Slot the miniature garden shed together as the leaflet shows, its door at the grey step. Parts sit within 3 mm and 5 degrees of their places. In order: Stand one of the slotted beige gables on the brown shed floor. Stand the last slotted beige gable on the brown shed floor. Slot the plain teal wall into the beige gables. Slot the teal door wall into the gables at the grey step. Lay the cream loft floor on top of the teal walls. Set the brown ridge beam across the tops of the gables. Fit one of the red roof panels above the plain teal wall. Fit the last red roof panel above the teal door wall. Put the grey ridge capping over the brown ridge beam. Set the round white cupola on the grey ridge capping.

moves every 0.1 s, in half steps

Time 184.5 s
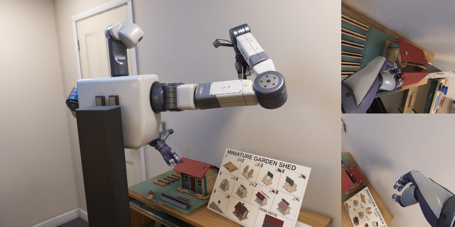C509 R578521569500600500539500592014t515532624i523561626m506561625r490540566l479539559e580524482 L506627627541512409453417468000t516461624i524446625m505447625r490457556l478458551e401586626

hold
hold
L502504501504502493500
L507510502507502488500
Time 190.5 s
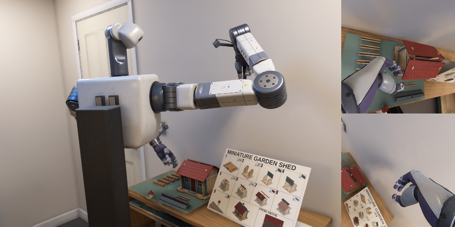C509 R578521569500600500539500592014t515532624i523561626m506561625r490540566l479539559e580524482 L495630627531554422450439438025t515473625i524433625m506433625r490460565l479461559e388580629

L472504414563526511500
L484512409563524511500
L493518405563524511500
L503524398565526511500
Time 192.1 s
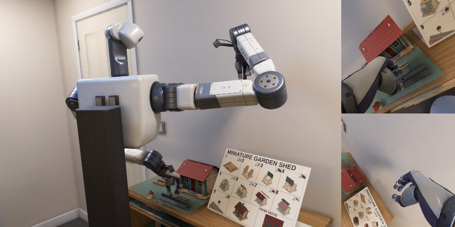C509 R578521569500600500539500592014t515532624i523561626m506561625r490540566l479539559e580524482 L495652583500600501427501431025t515473625i524433625m506433625r490460566l479461559e408596614

L500516502
L501532504
L500536502
L500526500
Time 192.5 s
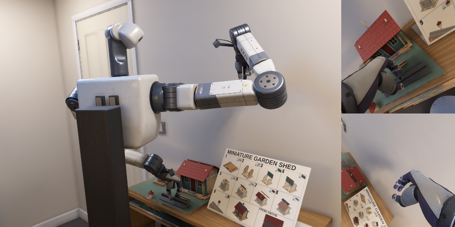C509 R578521569500600500539500592014t515532624i523561626m506561625r490540566l479539559e580524482 L495657584500600501427500431025t515473625i524433625m506433625r490460566l479461559e408597613

L500514498
hold
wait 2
Lt500494500i500504500m500505500
hold
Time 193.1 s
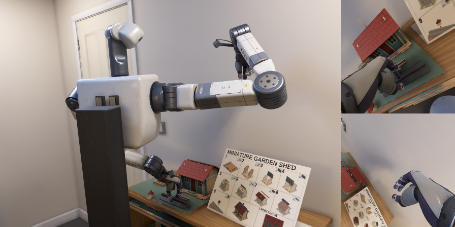C509 R578521569500600500539500592014t515532624i523561626m506561625r490540566l479539559e580524482 L495658584500600500427500431023t515472625i524434625m506434625r490460566l479461559e408598612

Lt500494500i500505500m500505500
Lt500494500i500505500m500505500
Lt500495500i500505500m500505500
Lt500499500i500505500m500506500
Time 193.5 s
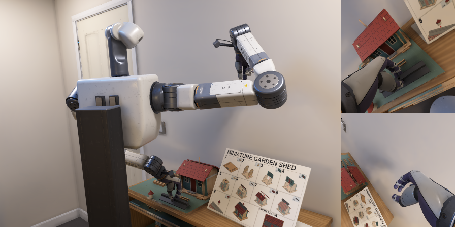C509 R578521569500600500539500592014t515532624i523561626m506561625r490540566l479539559e580524482 L495658584500600501427501431012t515466625i524440626m506440626r490460566l479461559e408598612

Lt500495498i499501499m500502498
Lt501489496i499503498m500504497r500500498l500500498
Lt502483494i499505498m500505497r500500497l501500497
Lm500507497
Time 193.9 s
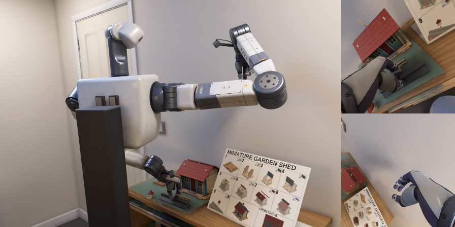C509 R578521569500600500539500592014t515532624i523561626m506561625r490540566l479539559e580524482 L495658584500600500427501431010t515465624i524440625m507440625r490460564l479461558e408598612

Li499507498m499507497r500500497l501499497
Lr500500497
Ll500500498
Lr500500497l500500498
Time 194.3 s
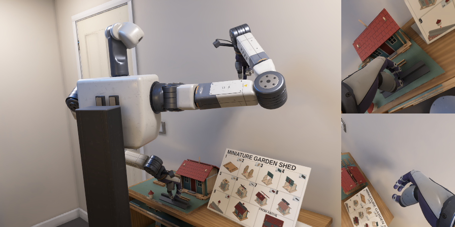C509 R578521569500600500539500592014t515532624i523561626m506561625r490540566l479539559e580524482 L495658584500600501427501431009t515464624i524440625m506440625r491460560l479460555e408598612

hold
L500496500t501486496r500499497l500499498
L500474500e503490512
L503446503e507484519
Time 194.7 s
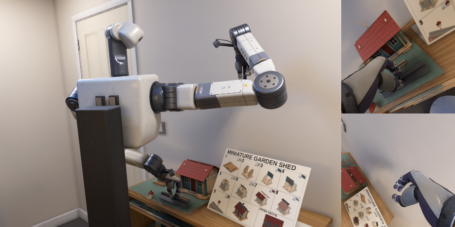C509 R578521569500600500539500592014t515532624i523561626m506561625r490540566l479539559e580524482 L495655584500600501427501431009t515464624i524440625m506440625r491459557l479459552e408597613

L509414510r499499499l500499499e513478528
L519392518e522474532
L535386534e535466534
L552392551r500498499e546458536
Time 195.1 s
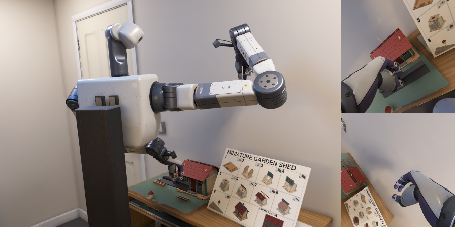C509 R578521569500600500539500592014t515532624i523561626m506561625r490540566l479539559e580524482 L500635589501600501427501431009t515464625i524440625m506440625r490458557l478458552e412592619

L566404566e550454535
L574414572e553452532
L577422578e555450530
L579428577e554450526
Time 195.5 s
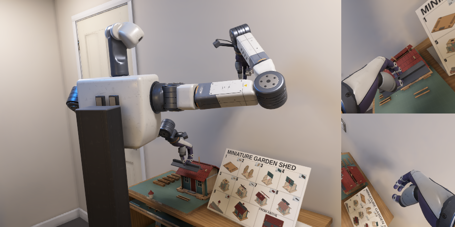C509 R578521569500600500539500592014t515532624i523561626m506561625r490540566l479539559e580524482 L513620601500600500427500431009t515464625i524440625m506440625r490457556l478458551e423582625

L577434576e552450520
L571442571e547456513
L558468558e537468507
L544496545e525482500
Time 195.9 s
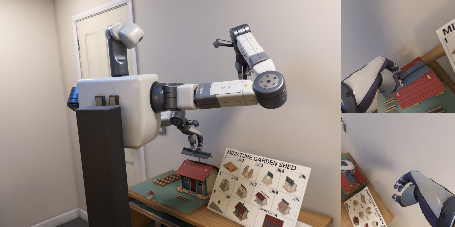C509 R578521569500600500539500592014t515532624i523561626m506561625r490540566l479539559e580524482 L528609615500600500427500431009t515464625i524440625m506440625r490457556l478458551e432574628

L525518527
L511524512
hold
hold
